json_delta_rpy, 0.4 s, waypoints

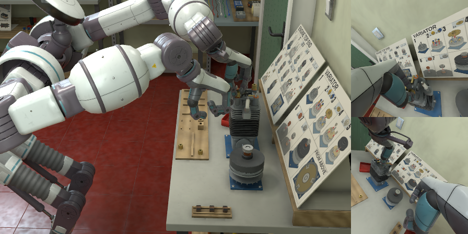R 719 -443 287, 0 0 -100, 94 35 0, 9, tips 24 37 133, 26 79 135, 9 54 93. L 816 -174 244, 4 3 -100, -82 -57 -5, 1, tips 24 -44 153, 24 -75 155, 9 -56 87. Base. Camera 686 -1513 896, -5 87 -49, 100 5 -1

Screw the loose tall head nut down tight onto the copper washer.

{"right": {"position": {"x": 0.0, "y": 0.0, "z": -0.1}, "grip": 0.08, "thumb": {"thumb_x": 0.1, "thumb_y": 0.1, "thumb_z": 0.1}, "index": {"index_x": -0.4, "index_y": 0.0, "index_z": -0.1}, "middle": {"middle_x": 0.0, "middle_y": 0.0, "middle_z": -0.3}}, "left": {"position": {"x": 0.0, "y": -0.1, "z": 0.0}, "grip": 0.00, "thumb": {"thumb_x": -5.2, "thumb_y": -10.7, "thumb_z": -2.0}, "index": {"index_x": 5.5, "index_y": 10.7, "index_z": -2.8}, "middle": {"middle_x": 0.0, "middle_y": 0.0, "middle_z": 0.1}}}
